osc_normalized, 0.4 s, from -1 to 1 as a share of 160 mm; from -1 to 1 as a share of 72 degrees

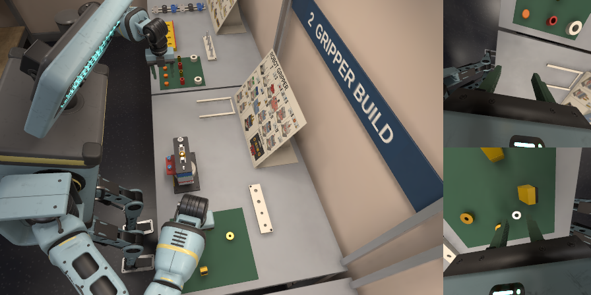R 380 -262 43, -1 0 -100, -100 0 1, 36. L 328 398 169, 1 -1 -100, 100 0 1, 64. Base. Camera 384 -565 971, 13 56 -82, 98 -18 3

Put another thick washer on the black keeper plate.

[0.002, -0.007, -0.031, -0.005, 0.000, 0.000, 0.34, 0.000, 0.000, 0.000, 0.000, 0.000, 0.000, -0.17, 0.000, 0.000, 0.000]
